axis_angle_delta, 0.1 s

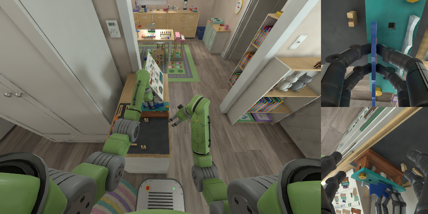R 506 -108 162, 34 24 -91, -71 70 -8, 100, tips 18 -58 147, 18 58 147, -18 58 147, -18 -58 147. L 619 74 133, -5 -12 -99, 100 1 -5, 0, tips 18 7 146, 18 -9 146, -18 -8 146, -18 7 146. Base. Camera 122 -10 753, 62 2 -79, 2 -100 -1

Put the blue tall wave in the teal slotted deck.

right position: -0.1 0.0 0.0; gripper: 10.0; thumb: 0.0 0.0 0.0; index: 0.0 0.1 0.0; middle: 0.0 0.0 0.0; ring: 0.0 0.0 0.0
left position: 0.0 0.1 -0.2; rotation: 0.26 -0.92 0.28 0.1; gripper: 0.1; thumb: 0.0 -2.7 -1.7; index: 0.0 3.9 -2.9; middle: 0.0 4.1 -3.1; ring: 0.0 -3.9 -2.9
base: 0.0 0.0 0.0
